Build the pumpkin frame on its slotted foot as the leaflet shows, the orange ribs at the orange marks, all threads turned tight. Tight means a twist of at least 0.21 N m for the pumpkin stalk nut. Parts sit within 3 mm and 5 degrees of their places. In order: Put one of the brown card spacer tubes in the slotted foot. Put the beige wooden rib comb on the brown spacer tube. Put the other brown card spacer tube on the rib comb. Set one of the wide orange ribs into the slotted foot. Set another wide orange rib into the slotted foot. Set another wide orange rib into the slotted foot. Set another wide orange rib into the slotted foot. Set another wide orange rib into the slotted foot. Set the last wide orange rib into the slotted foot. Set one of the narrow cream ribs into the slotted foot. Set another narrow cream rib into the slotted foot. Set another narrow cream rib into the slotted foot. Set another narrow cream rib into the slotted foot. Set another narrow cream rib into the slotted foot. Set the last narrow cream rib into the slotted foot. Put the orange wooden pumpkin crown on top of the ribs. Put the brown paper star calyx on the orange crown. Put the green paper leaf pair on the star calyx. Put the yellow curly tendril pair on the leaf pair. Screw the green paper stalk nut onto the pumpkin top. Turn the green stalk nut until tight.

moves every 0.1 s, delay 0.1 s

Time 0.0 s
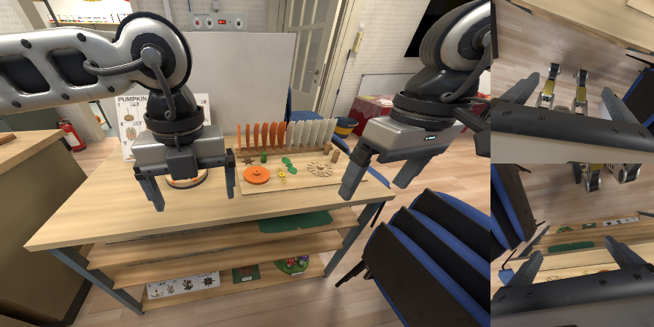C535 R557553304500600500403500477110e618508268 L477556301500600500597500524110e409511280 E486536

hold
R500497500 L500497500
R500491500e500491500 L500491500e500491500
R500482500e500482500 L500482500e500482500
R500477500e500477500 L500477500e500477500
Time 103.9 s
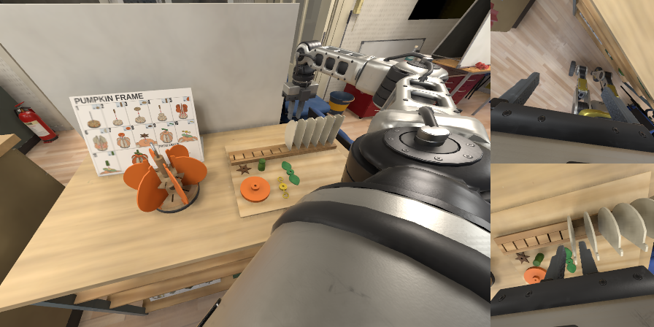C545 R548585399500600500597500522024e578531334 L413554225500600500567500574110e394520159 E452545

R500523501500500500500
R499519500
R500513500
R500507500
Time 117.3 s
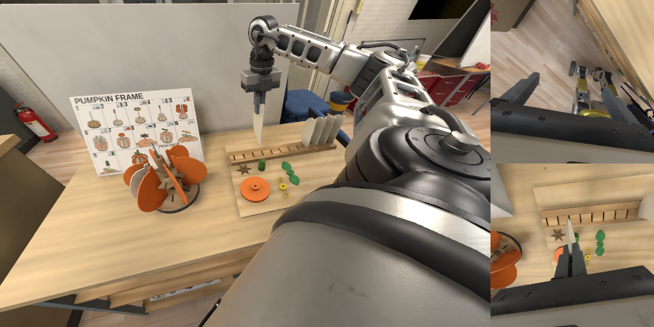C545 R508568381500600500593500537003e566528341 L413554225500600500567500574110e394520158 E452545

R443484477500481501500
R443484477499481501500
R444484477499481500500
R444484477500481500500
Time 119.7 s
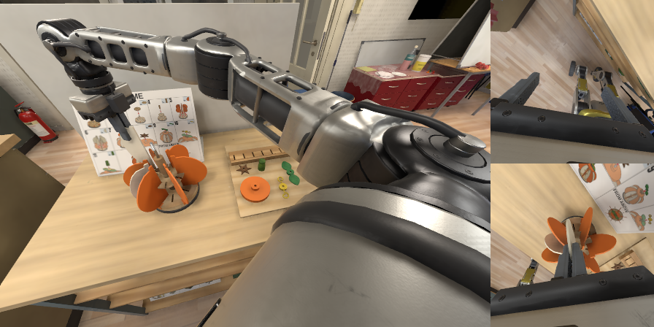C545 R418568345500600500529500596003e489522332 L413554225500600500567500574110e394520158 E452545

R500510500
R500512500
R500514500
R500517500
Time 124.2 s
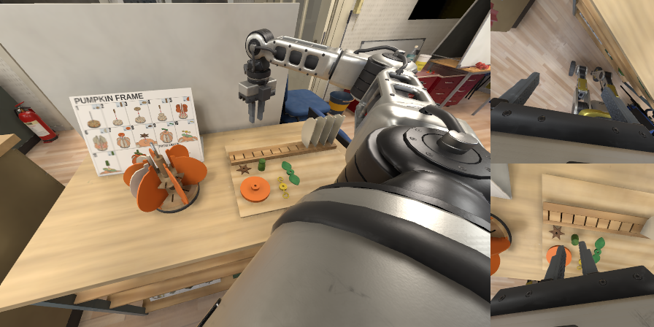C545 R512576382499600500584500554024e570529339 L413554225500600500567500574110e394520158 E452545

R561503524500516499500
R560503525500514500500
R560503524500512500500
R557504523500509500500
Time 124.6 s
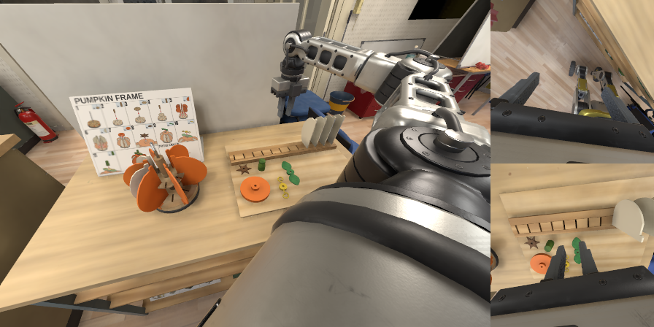C545 R539577393500600500595500533024e579530333 L413554225500600500567500574110e394520158 E452545

R553505521500506499500
R544507518500503499500
R534508514
R521509509501500500500
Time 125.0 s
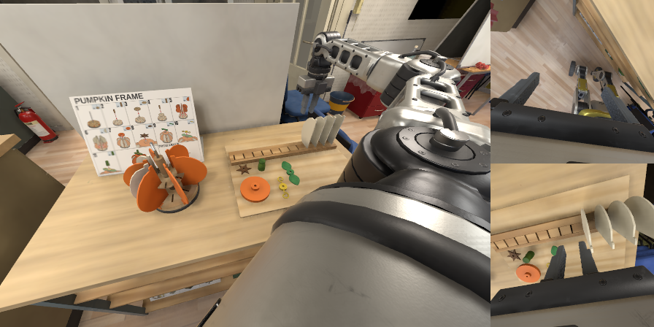C545 R562579402500600499597500523024e581530332 L413554225500600500567500574110e394520158 E452545

R511509505
R504506502
hold
hold
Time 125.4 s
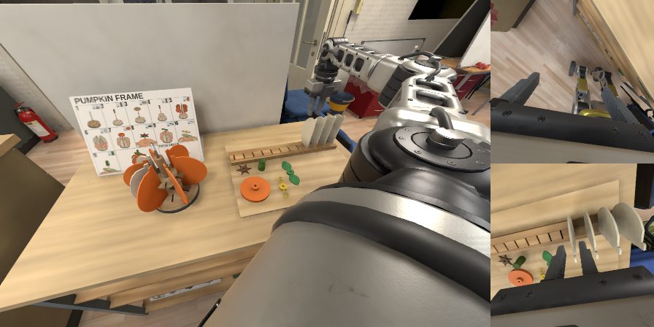C545 R568582404499600500597500523024e580530333 L413554225500600500567500574110e394520158 E452545

hold
R500508500500501499500
R500516500
R500521500
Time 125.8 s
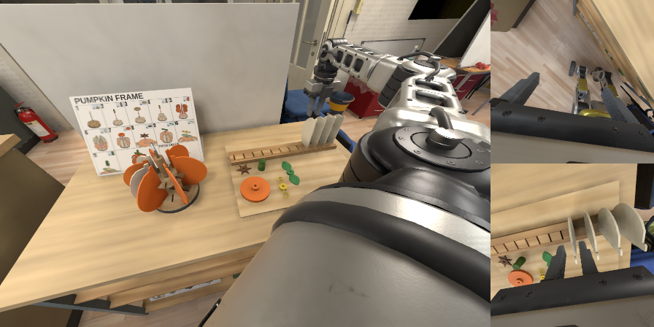C545 R568584404500600500598500522024e580530333 L413554225500600500567500574110e394520158 E452545

R500522500
R500519500
R500513500
R500507500
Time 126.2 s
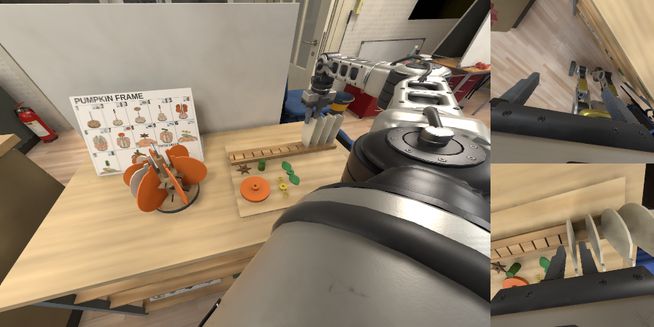C545 R568593404501600500598499522024e579531333 L413554225500600500567500574110e394520158 E452545

hold
hold
R500500500500500500476
hold
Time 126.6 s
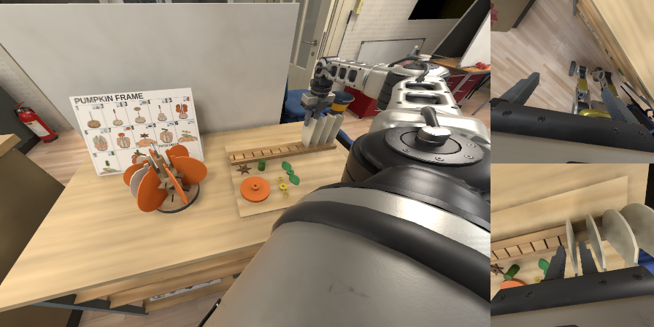C545 R568595404501600500598499522024e579531333 L413554225500600500567500574110e394520158 E452545

hold
hold
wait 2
R500490500
R498479500
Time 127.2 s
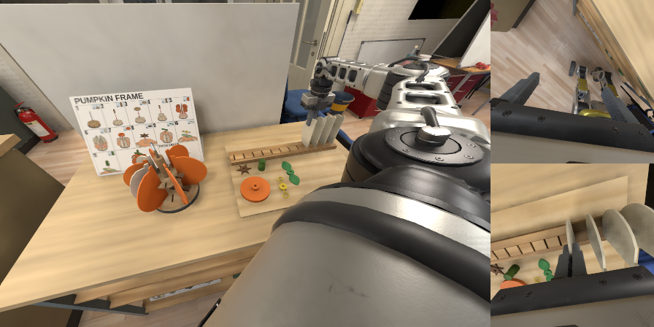C545 R568595404500600500598500522003e579531333 L413554225500600500567500574110e394520158 E452545

R489474497
R476473494
R460473491
R447475489
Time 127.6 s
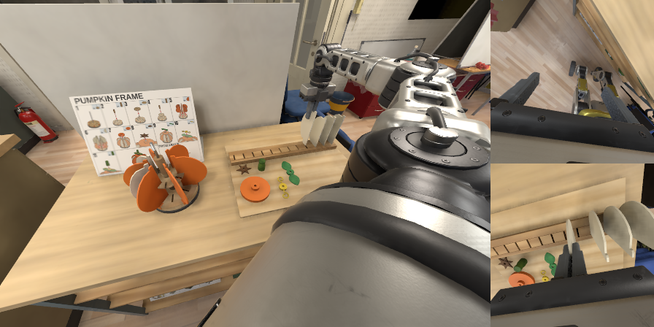C545 R563584403500600500598499522003e580530333 L413554225500600500567500574110e394520158 E452545

R440478487
R438480486
R437481486
R437482486
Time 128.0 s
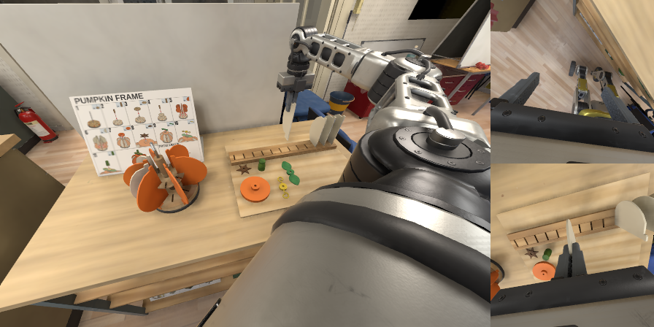C545 R538574398501600501598499522003e575530336 L413554225500600500567500574110e394520158 E452545

R437482486e468495515
R437482486e464491515
R436482486e459492515
R437482486
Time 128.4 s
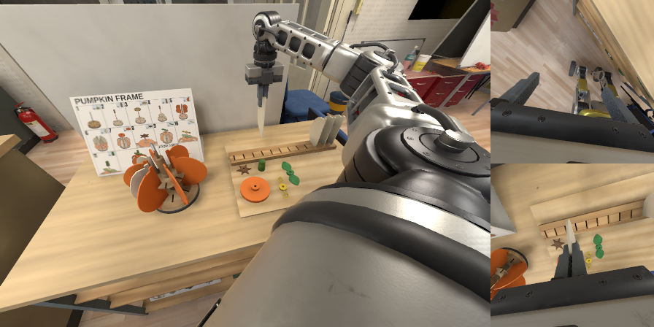C545 R510566392501600500598499522003e561528343 L413554225500600500567500574110e394520158 E452545

R437482485
R438482484
R438482482
R438482480
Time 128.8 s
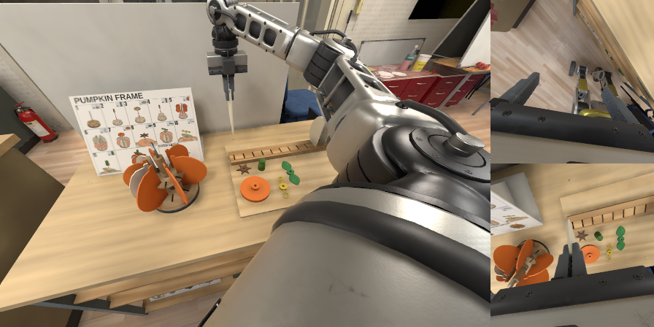C545 R483558385501600500598499522003e541524348 L413554225500600500567500574110e394520158 E452545

R439482477500499501500e450481494
R441483474e453479489
R444483469
R447485465
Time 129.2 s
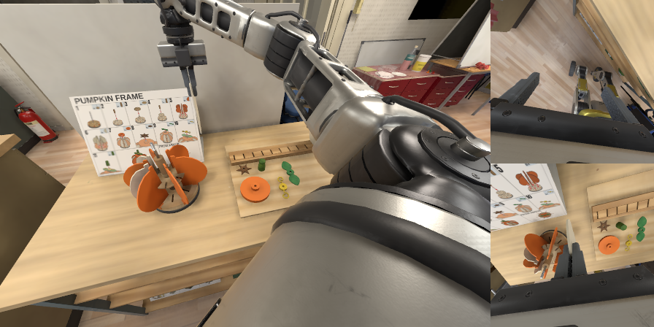C545 R456551375500600500597500522003e518517345 L413554225500600500567500574110e394520158 E452545

R453493466
R460505469
R472522478500500500500
R483535487
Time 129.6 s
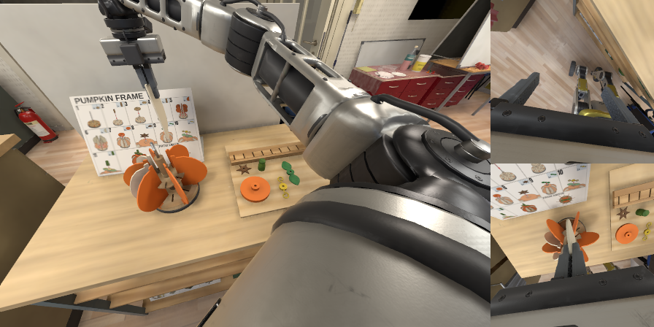C545 R435548361500600500597500522003e501514338 L413554225500600500567500574110e394520159 E452545

R492540494
R498537498
R500528500
R500518501
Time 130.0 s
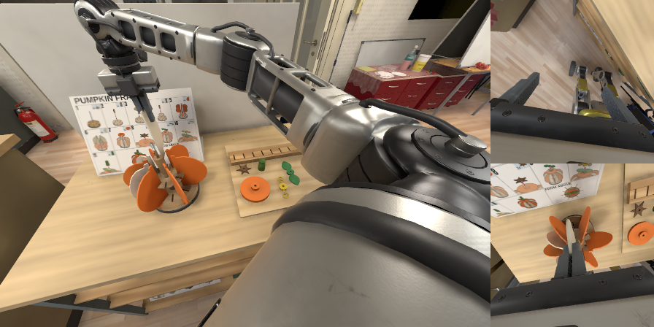C545 R431563357501600500597499522003e499522339 L413554225500600500567500574110e394520158 E452545

R500508500
hold
hold
hold
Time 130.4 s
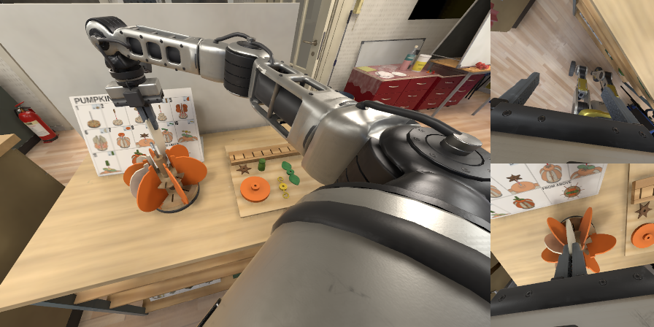C545 R431568357500600500597500522003e500524340 L413554225500600500567500574110e394520158 E452545

R500504501
R500508501
R500510500
R500511500
R500514500
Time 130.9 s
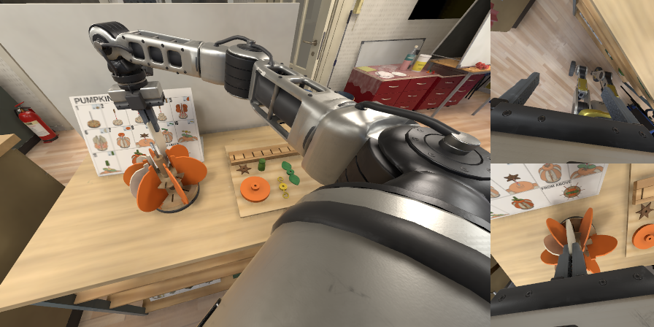C545 R431571357500600500597500522003e500525340 L413554225500600500567500574110e394520158 E452545

R500517500
R500520500
R500522500
R500523500
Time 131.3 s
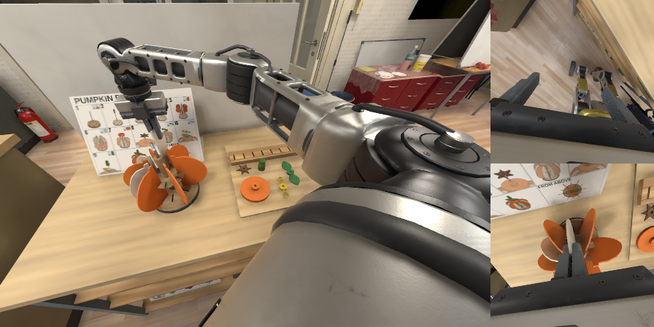C545 R431578357500600500597500523003e500529340 L413554225500600500567500574110e394520158 E452545

R500523500
R500522500
R500522500
R499518500
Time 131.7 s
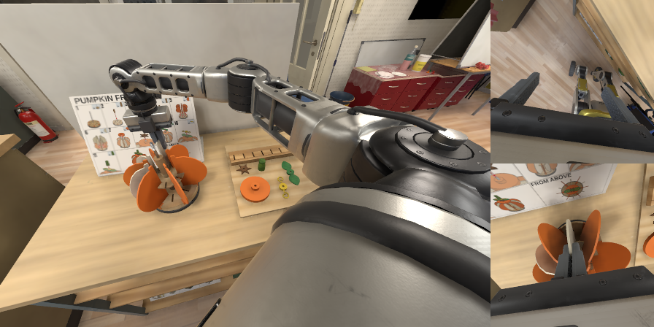C545 R431588357500600500597500522003e501534340 L413554225500600500567500574110e394520158 E452545

R500512500
R500506501
hold
hold
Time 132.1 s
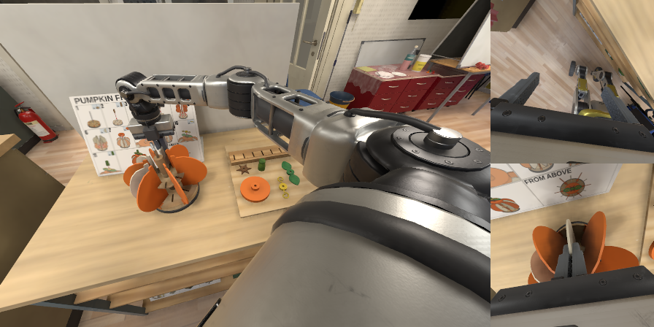C545 R431594357500600500597500523003e500536340 L413554225500600500567500574110e394520158 E452545

hold
R500501500501499500511
hold
R500501500500500500500
R500500500
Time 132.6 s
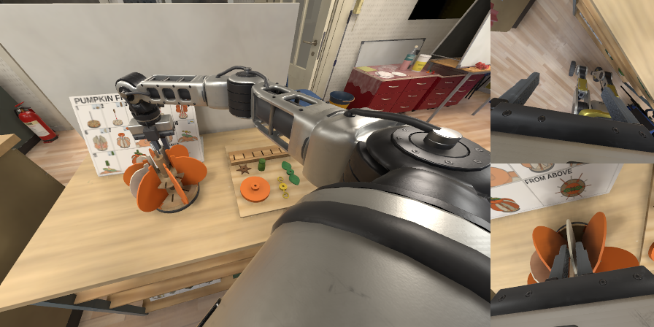C545 R431594357500600500597499523014e500536340 L413554225500600500567500574110e394520158 E452545

hold
hold
hold
hold
R500491500
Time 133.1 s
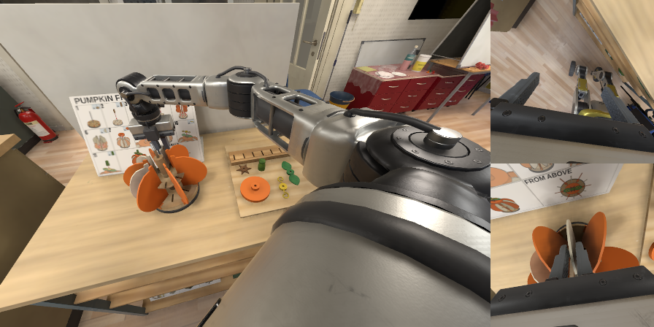C545 R431594357500600500597500523014e500536340 L413554225500600500567500574110e394520158 E452545

R500481500
R502472501
R507469502
R518475506
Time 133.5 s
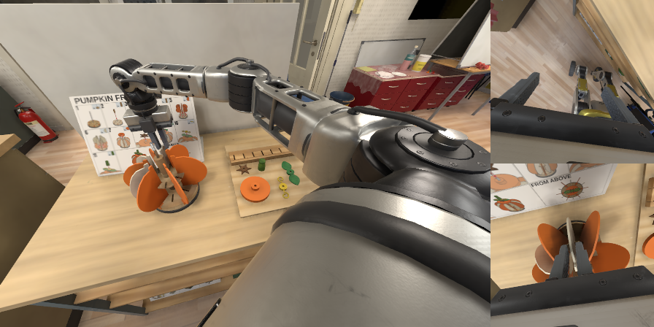C545 R431585357500600500597500523014e501533340 L413554225500600500567500574110e394520158 E452545

R531484511
R545491516
R555494519
R560497520
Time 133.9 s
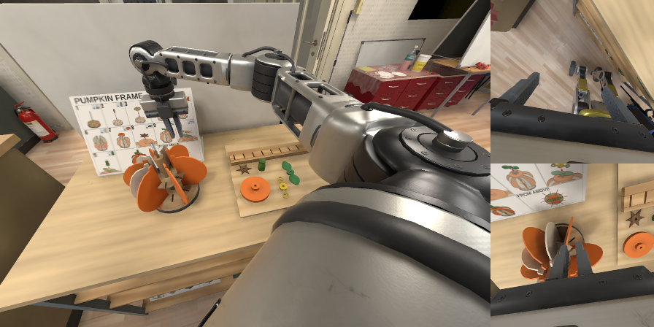C545 R447578363500600501597500523014e514530345 L413554225500600500567500574110e394520158 E452545

R560499520
R560500520
R560500520500500500510
R561500520
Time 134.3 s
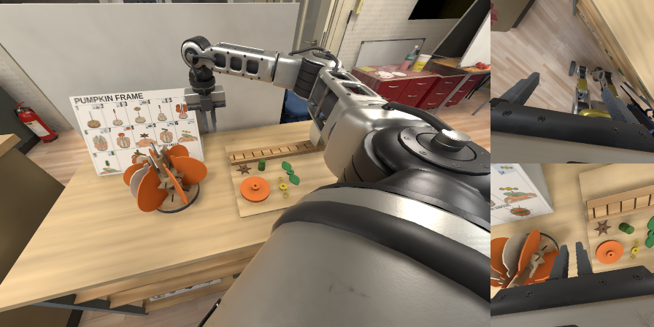C545 R473578372500600501597500523014e538530348 L413554225500600500567500574110e394520158 E452545

R561500520
R560500520
R560500520
R560500520
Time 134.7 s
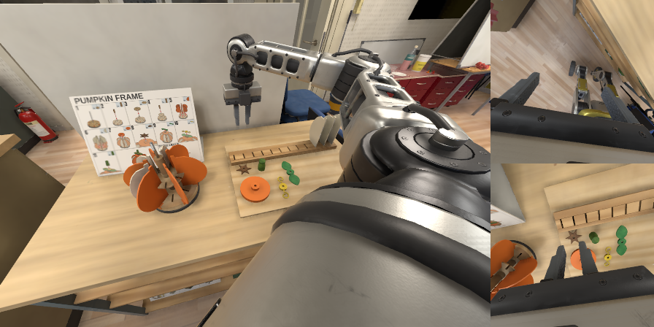C545 R500578380500600501597500523024e559531344 L413554225500600500567500574110e394520158 E452545

R560500521
R560500521
R560500521500501499500
R560500520
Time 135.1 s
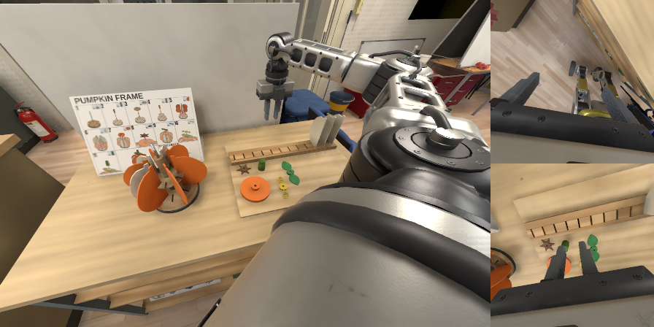C545 R526578389500600500597500523024e574530337 L413554225500600500567500574110e394520158 E452545

R560500520
R561501520500500500500
R560501520
R557502520
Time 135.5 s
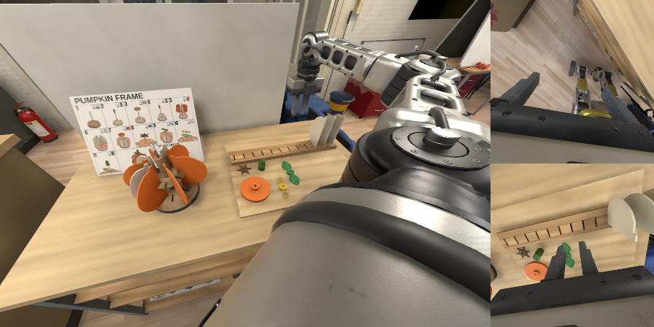C545 R553578398500600500597500522024e581530332 L413554225500600500567500574110e394520158 E452545

R552503518
R543505515
R533507512
R520508508
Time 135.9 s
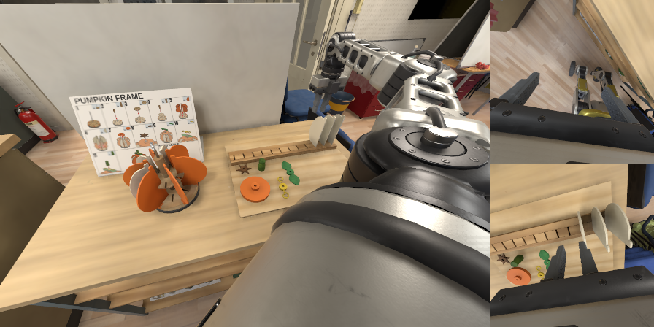C545 R574580405500600500597501522024e580530333 L413554225500600500567500574110e394520158 E452545

R510508504
R504505502
hold
hold
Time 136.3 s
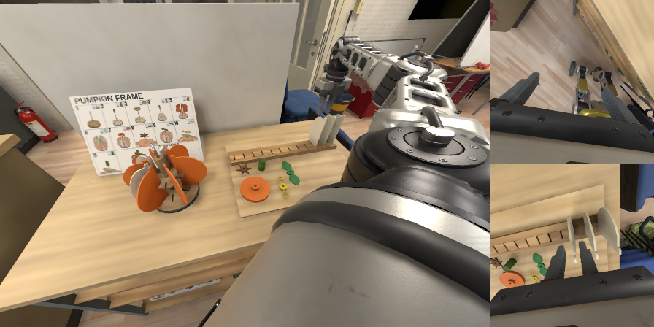C545 R579582407500600500597500522024e578530334 L413554225500600500567500574110e394520158 E452545

hold
R499508500
R499516500
R499522499
R500523500
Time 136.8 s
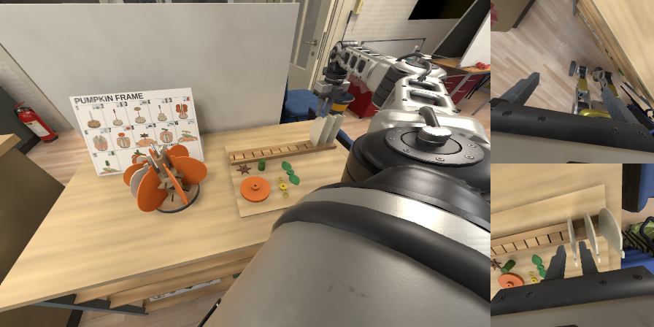C545 R578586407500600500597500522024e578531334 L413554225500600500567500574110e394520158 E452545

R500519500
R500513500
R500507500
hold
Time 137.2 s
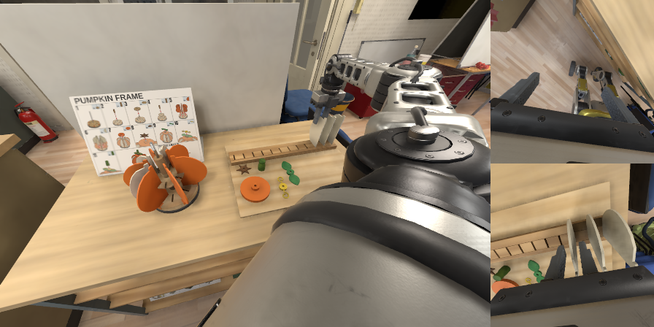C545 R578594407500600500597500522024e577532335 L413554225500600500567500574110e394520158 E452545

hold
R499499500500501500476
hold
R500500500
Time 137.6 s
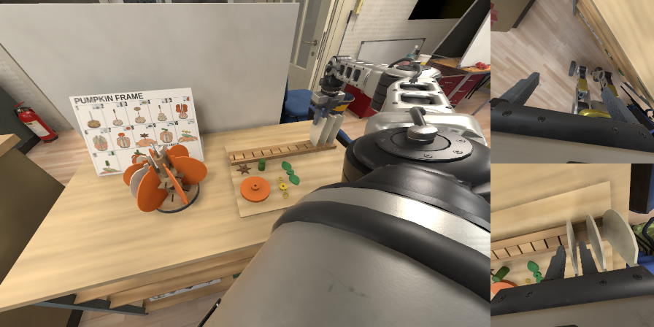C545 R578594407500600500598500522023e577532335 L413554225500600500567500574110e394520158 E452545

hold
hold
hold
R500491500
R499481499
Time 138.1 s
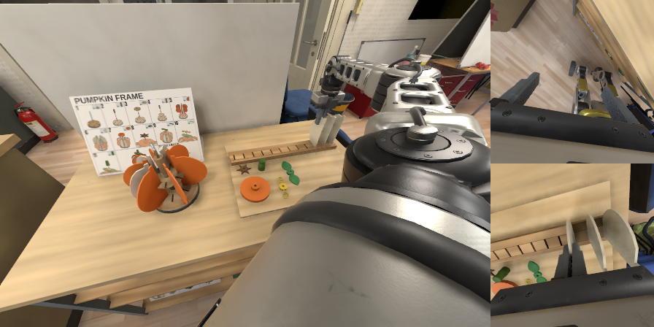C545 R578594407500600500598500521003e577532335 L413554225500600500567500574110e394520158 E452545

R491475495
R480474491
R466475484
R455477478
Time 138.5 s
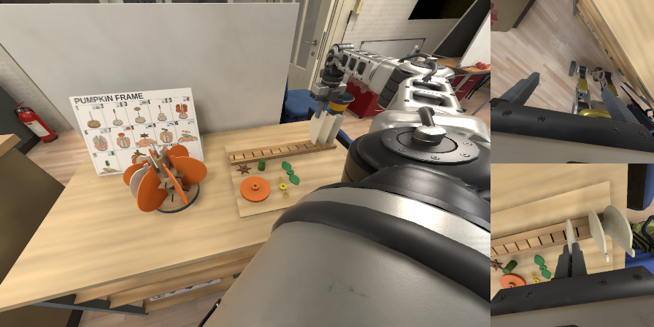C545 R574585405500600501598500522003e580530333 L413554225500600500567500574110e394520158 E452545

R448480475499498500500
R444482474499496501500
R442483473499490501500
R442484473499482501500
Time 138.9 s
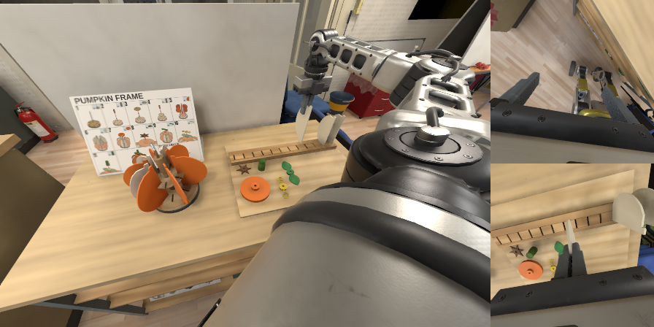C545 R552576395501600501597499524003e584529330 L413554225500600500567500574110e394520158 E452545

R442485473499471500500
R442485473499463500500
R443485474500457500500
R445485474500452501500e474500517
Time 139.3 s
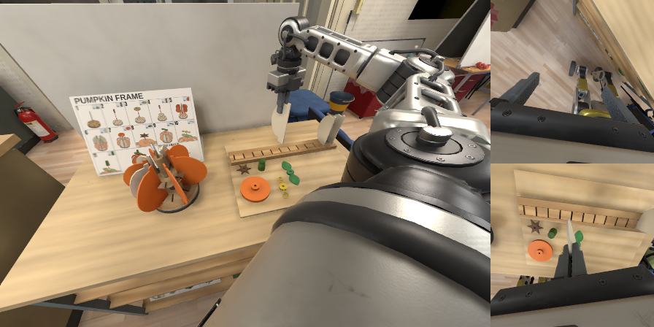C545 R527569383501600500580499561003e578530334 L413554225500600500567500574110e394520158 E452545

R446485474499450500500e471498517 Le501498499
R446486475499451500500e466497517
R446485475500451500500
R446485474500451500500
